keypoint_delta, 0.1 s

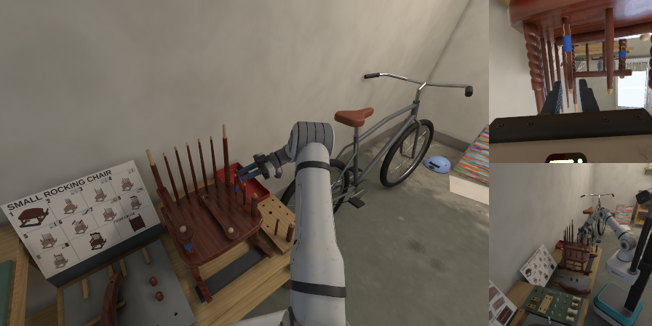R -8 600 646, -91 26 -33, 35 1 -94, 26. Base. Camera 907, 0 64 77, 100 0 0

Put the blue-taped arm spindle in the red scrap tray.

R480505492500501502500500502 B500500500
